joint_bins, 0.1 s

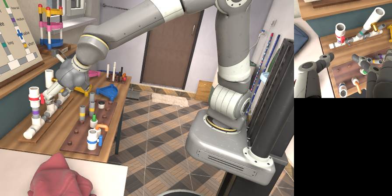R joints -64 23 -39 108 -19 29 122, 644 252 182, 57 -4 -82, -1 -100 5, 54, tips 0 -39 176, 30 124 158, 0 38 178, -30 124 158. Torso joints 646. Base. Camera 122 792 544, 29 -86 -42, -91 -38 15

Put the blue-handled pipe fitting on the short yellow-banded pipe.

125 119 128 145 126 112 126 90 128 128 128 128 128 128 128 128 128 128 128 128 128 128 128 128
